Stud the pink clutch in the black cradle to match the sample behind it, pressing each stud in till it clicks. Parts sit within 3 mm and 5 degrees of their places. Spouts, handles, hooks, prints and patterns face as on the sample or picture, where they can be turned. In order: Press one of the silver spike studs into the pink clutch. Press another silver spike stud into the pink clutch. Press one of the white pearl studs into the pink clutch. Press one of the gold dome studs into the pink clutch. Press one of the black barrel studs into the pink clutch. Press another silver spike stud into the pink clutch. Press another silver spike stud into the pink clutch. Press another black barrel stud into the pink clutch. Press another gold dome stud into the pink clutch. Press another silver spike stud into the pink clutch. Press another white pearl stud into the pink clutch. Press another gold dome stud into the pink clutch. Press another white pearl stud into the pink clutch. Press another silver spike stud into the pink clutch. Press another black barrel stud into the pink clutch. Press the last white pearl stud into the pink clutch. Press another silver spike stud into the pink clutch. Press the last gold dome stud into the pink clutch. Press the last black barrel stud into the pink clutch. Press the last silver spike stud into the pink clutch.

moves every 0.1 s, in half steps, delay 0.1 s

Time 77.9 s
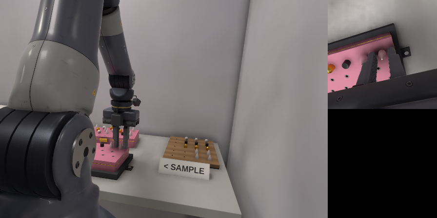C512 R462566395500600500599500483021e459444340

R499482498
R504464500
R522454511
R544454527
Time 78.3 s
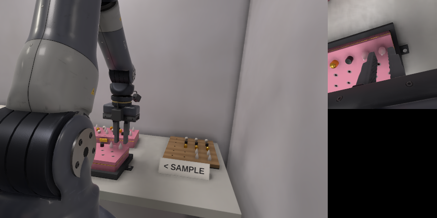C512 R463561396500600500599500483021e459443337

R566474542
R579496551
R586508554
R586508556
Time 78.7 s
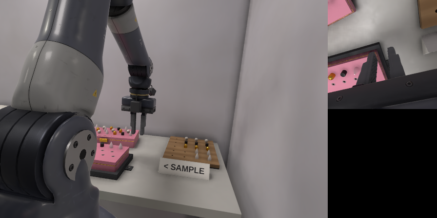C512 R478557406499600500599501483021e463444341

R586508554
R586508554
R586508554501500497500
R584508555
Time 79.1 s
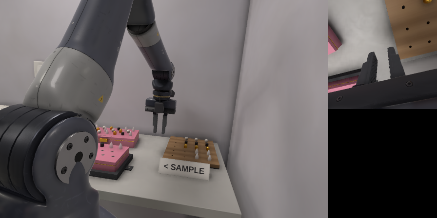C512 R496559419499600500599501483021e473451352

R584506555
R583508553
R579520551
R572530546
